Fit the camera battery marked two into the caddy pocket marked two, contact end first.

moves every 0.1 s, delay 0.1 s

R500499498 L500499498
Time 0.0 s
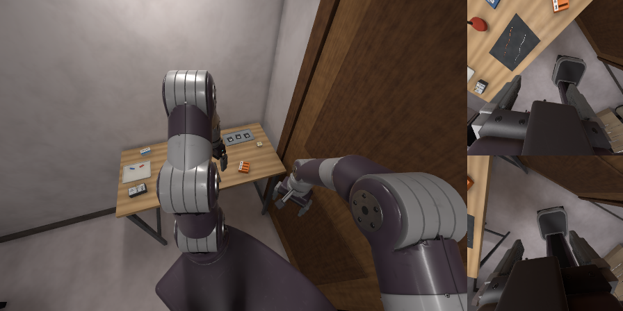C552 R553666322500600501579501439094e556559274 L482664369500600501580500440094e482552326

B502501503
B508502511
B517504522
B525507533
B533509544
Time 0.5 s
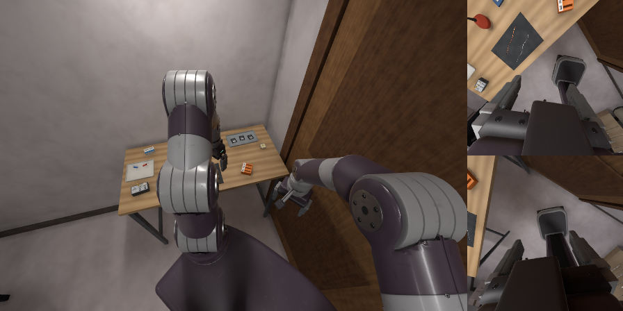C552 R553666323500600501579501439094e556559274 L482664370500600501580500440094e483552327

B540512554
B546514561
B551515568
R500500501 B555517574
B559519579
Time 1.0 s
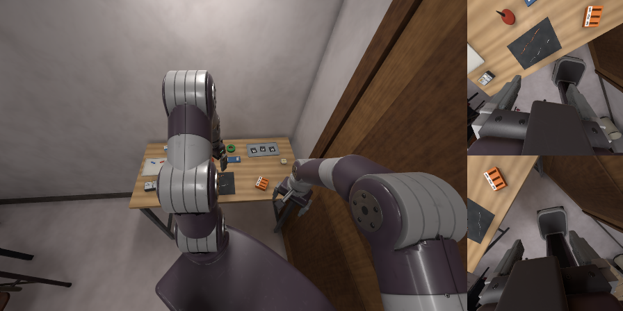C552 R553666322500600501579501439094e555559270 L481664369500600501580500440094e483552324

L500500501 B560519580
B560519581
B560519581
B559518579
B555517574
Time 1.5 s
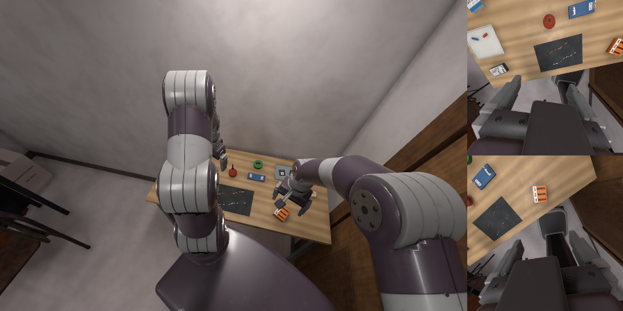C552 R553666322500600501579500439094e554559270 L481664369500600501580500440094e483552323

B550516568
B546514562
B541512554
B533509543
B525507533
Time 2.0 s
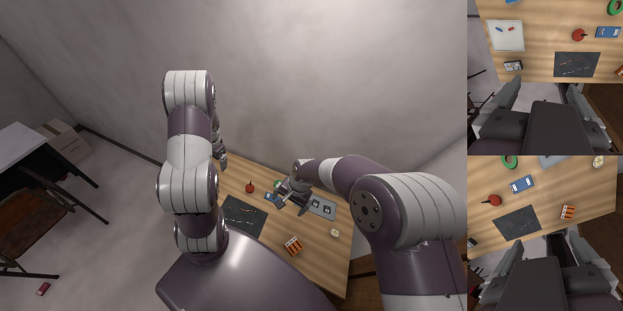C552 R553666322500600500579500439094e555558271 L481664368500600501580500440094e482552323

B517505523
B508502511
hold
hold
hold
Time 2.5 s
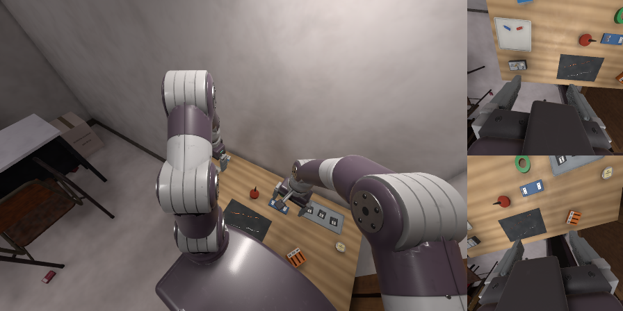C552 R553666322500600501579500439094e555558273 L481664368500600501580500440094e482552325

hold
hold
hold
R500499498
hold
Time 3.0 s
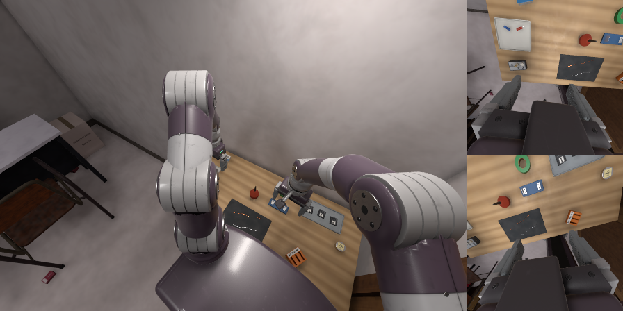C552 R553666322500600501579500439094e556559274 L481664369500600501580500440094e482552325

hold
hold
R512504499500500500492
R526510499501500500484
R539515499502499499500
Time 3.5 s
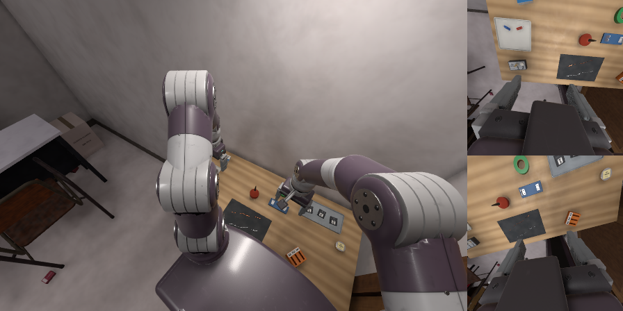C552 R556667322500600501579501439078e557559274 L482664369500600501580500440094e483552326

R547519499503499498492
R551521500505499497500
R552522501508498496492
R552523501510497495500
R551523501511497494492
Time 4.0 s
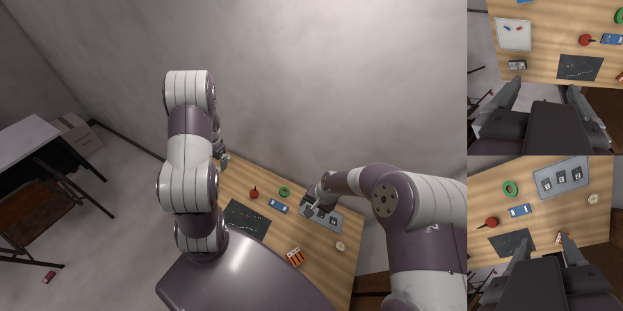C552 R581678323503599510581503441062e568565278 L481664369500600501580500440094e482552326

R550524501511497494500
R547523501511497494500
R530515500508498495500e519510506 Le500500499
R513505499
Re507493513
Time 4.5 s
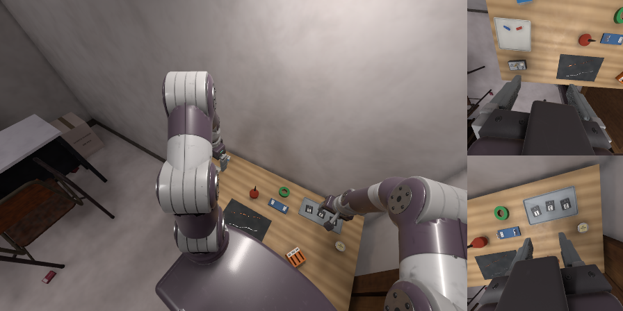C552 R601689325511596525584505446054e581573279 L481665369500600501580500440094e482553325

Re506493512
Re506493513
Re506493514
Re506493514
Re506493514
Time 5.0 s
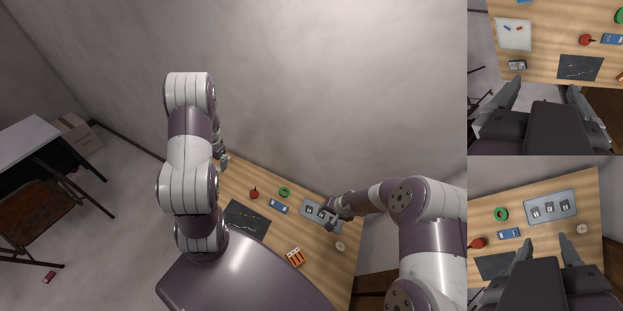C552 R602689324511596526584505446054e582573280 L481665369500600501580500440094e482553326

Re506493514
Re506493514
Re506493514
Re506493514
Re506493514
Re506493514
Re506493514
Re506493514
Re506493514
Re506493514
R502500499501500500492
R510505500503499498500e506507500
R519511501506498496500e511514498 Le500501501
R524516500507498496500
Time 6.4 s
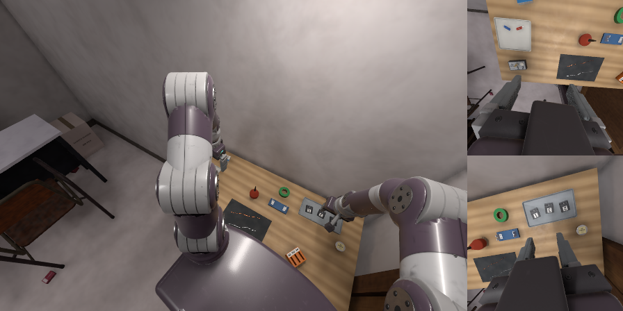C552 R604690325512595528584505446046e583574280 L481665369500600501580500440094e482553325

R526517500509498496500e506532477
R528520500512497494500
R536528501515496491500e504553470 Le500500502
R538532501517495490500
R534526501517496489500e506548476
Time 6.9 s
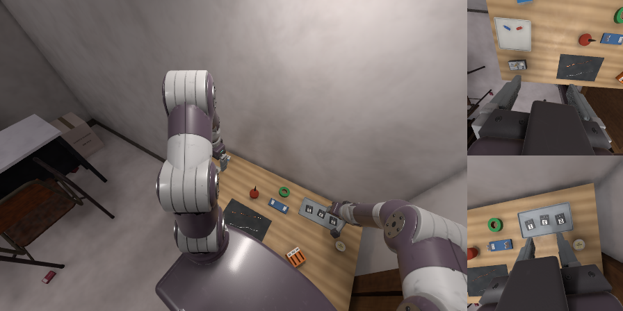C552 R614698326516591539586506450046e585588271 L481664369500600501580500440094e482552326

R525517500515497489500e506531488 Le500498503
R519515500513499489500
R515514500510499491500e505525496
R511514501510498493500e507522499 Le500501500
R510525501511498493500
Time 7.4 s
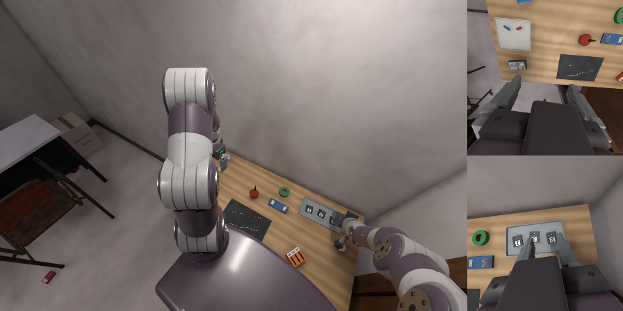C552 R625709327527576559590503456046e587606265 L481664369500600501580500440094e482552326

R510535501511498492500e513544505 Le500500502
R506533500508499494500
R502524499
R499512499
R498504498
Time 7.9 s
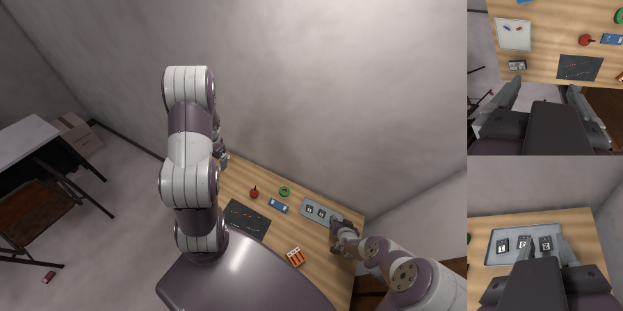C552 R629723328532564569591500458046e592623266 L481663369500600501580500440094e482551326

hold
R500500499
hold
hold
hold
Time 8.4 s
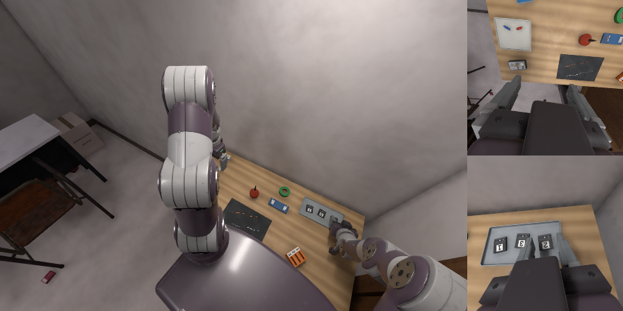C552 R629724328532564570591500458046e592624266 L481663369500600501580500440094e482551327

hold
R499498499
R499498498
hold
hold
hold
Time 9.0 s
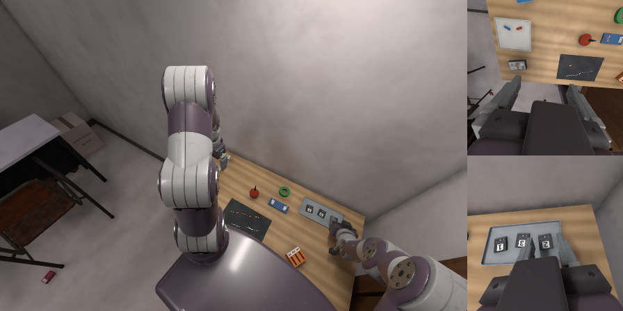C552 R629724327532564570591500458046e592624266 L481663369500600501580500440094e482551327

R499506501500499500500
R498513503
R499516502
R499514500
R500509499
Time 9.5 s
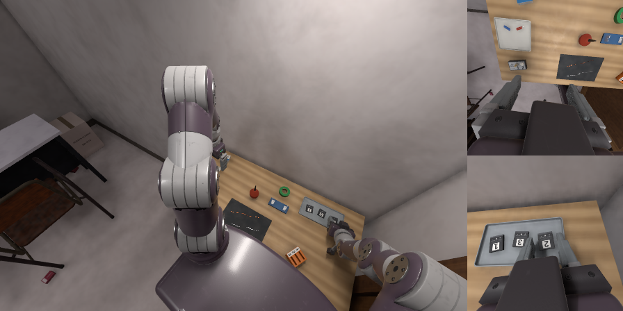C552 R629730329532564570591500459046e592629267 L481663369500600501580500440094e482551326

R499505499
R500501499500500500500
hold
R500499499
R500499499500500500460
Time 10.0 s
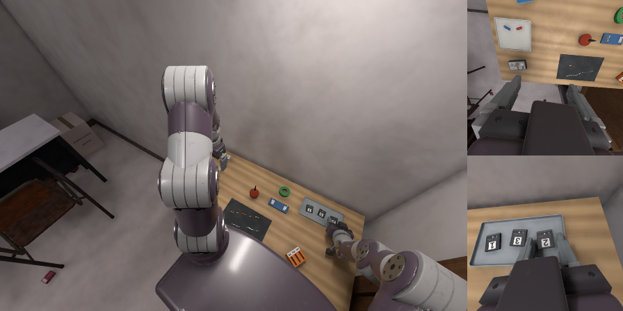C552 R629732329531564570591500459046e592631267 L481663369500600501580500440094e482551327

R500499499500500500460
R500499499500500500465
hold
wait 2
R498487498499500502500
R495475496497500505500
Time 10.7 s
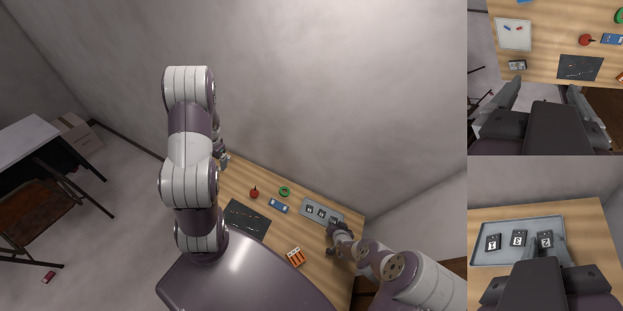C552 R629732329531564570591500459034e592631267 L481663369500600501580500440094e482551327

R491471493493501513500
R485475489489503520500
R481477485486504523500
R476481481484504523500
R470484476483505523500
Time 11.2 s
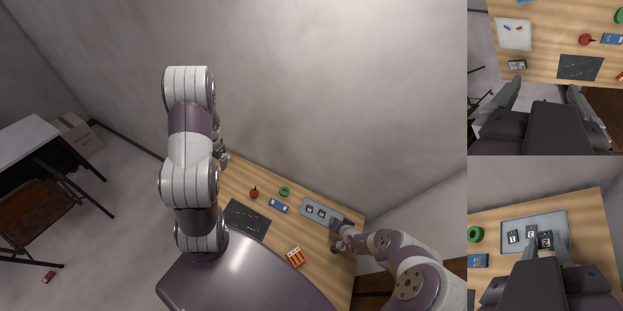C552 R623720325516579559588516454034e595611269 L481663369500600501580500440094e482551327

R465486473482506522500
R461488469481506522500
R458491467480506521500
R456494466480506520500
R457496468480506519500
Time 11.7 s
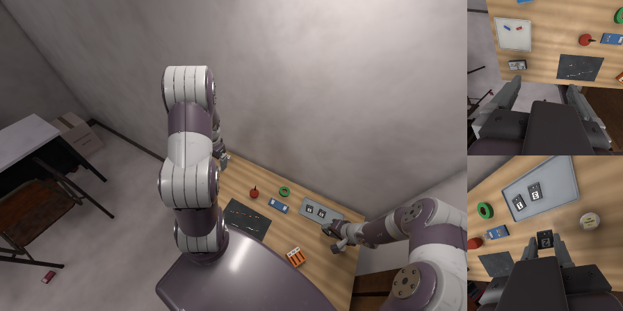C552 R605713311487594530572530438034e602592280 L481663369500600501580500440094e482551327

R458499469478507518500 Le500502498
R461501470477507516500
R465503473477506515500
R470504476476506514500
R476505480476505513500
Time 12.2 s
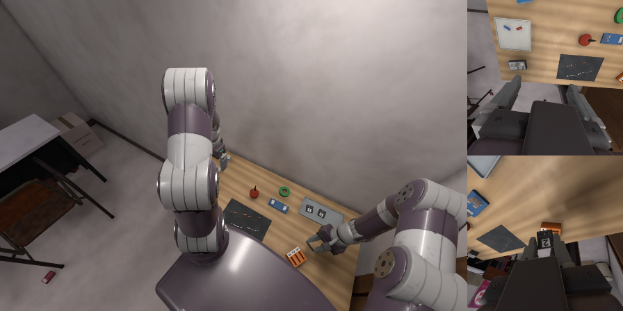C552 R584713296460591497555522420034e602592290 L481663369500600501580500440094e482551326

R482506484477505511500
R488508490483503508500
R492509493490502505500
R496506496495501502500
hold
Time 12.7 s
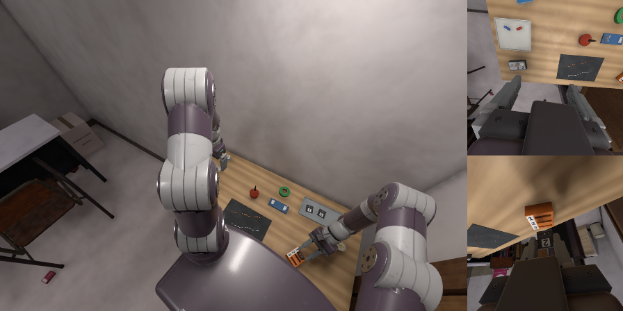C552 R575717289444577471547501412034e601605294 L481663369500600501580500440094e482551326

R499500499
hold
hold
hold
hold
R501504499500500501500
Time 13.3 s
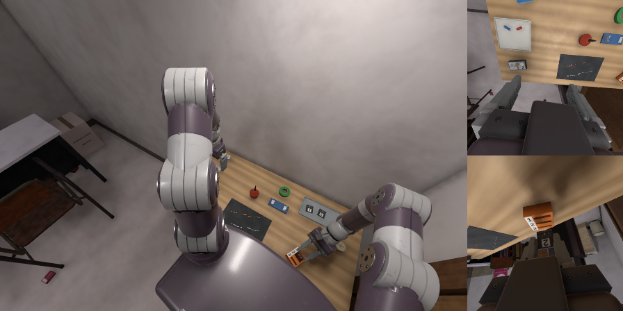C552 R575718289444577470547500412034e600606295 L481663369500600501580500440094e482551326

R502508499
R502509498
R501507499
hold
R500500499
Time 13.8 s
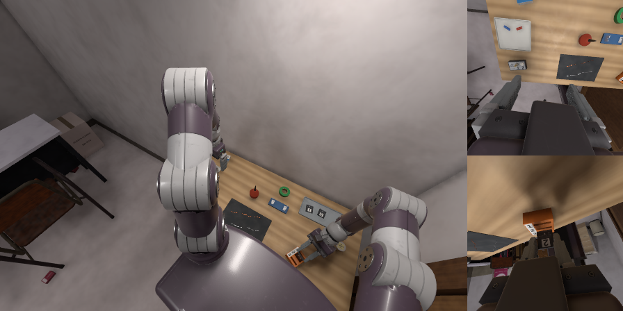C552 R575722289443576469547500412034e601610294 L481663369500600501580500440094e482551326

hold
hold
R500500499
hold
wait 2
R500500499499499500500
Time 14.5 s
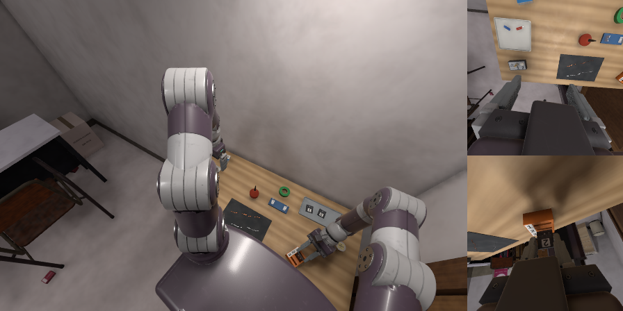C552 R575722289443576470547500412034e601611294 L481663369500600501580500440094e482551326

R500501499
R500503499
R500504498
R500504498
R500504499
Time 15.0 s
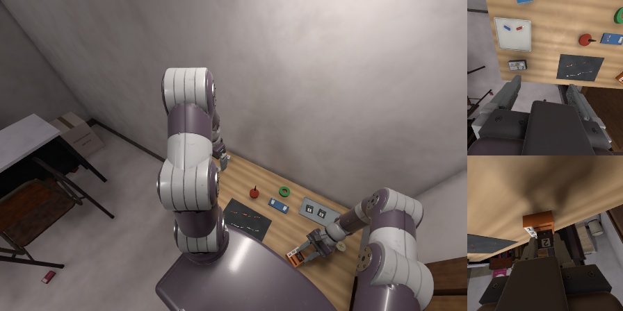C552 R576723289443576468548499412034e601612295 L481663369500600501580500440094e482551326

R500505499
R500505499
R500504499
R500504499
R500503499
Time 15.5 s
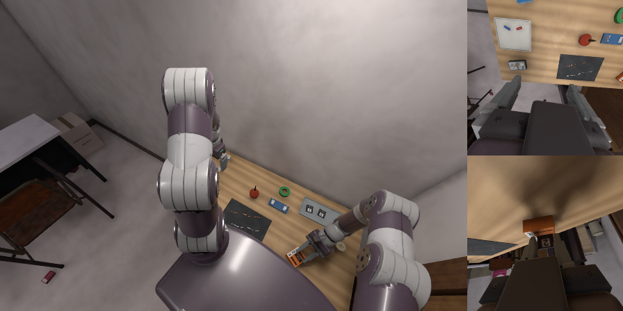C552 R576726289443576468548499412034e601615295 L481663369500600501580500440094e482551326

hold
R500500499
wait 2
R500500499503500494509
R501501499506500488500
R501501500508499486500
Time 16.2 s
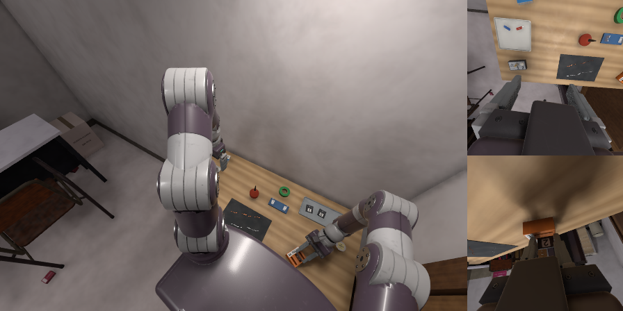C552 R575727289445578469548499412034e600615295 L481663369500600501580500440094e482551326

R501501500508499486500
R501501500508500486500
R501501500508500486500
R501501500508500486500
R502500499507500487500
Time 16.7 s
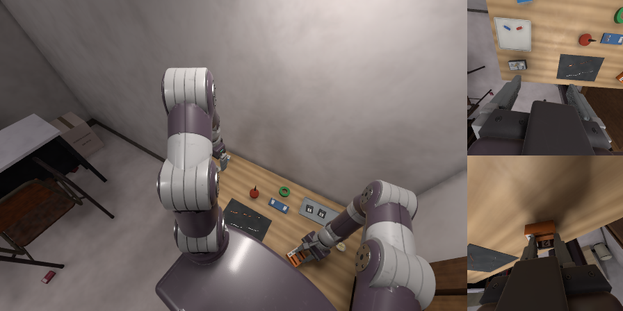C552 R576728290467593482548500412035e594606297 L481663369500600501580500440094e482551326

R501500497504500491500
R500500497
hold
hold
hold
